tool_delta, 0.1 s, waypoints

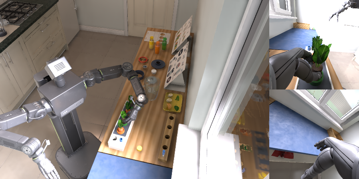R -453 1194 538, 0 100 0, 72 0 -69, 81, tips 13 -10 103, 18 89 104, 3 90 105, -11 90 102, -24 88 86. L -81 1337 1006, -74 67 -2, -2 1 100, 23, tips 13 -21 104, 20 -57 105, 5 -56 105, -9 -35 47, -18 -35 43. Base. Camera 2306, 0 71 70, 100 0 0

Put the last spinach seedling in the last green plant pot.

R500500500500500500500 L490500510500500500485t501495499i500503499m500502499r500499499l501501501 B500500500
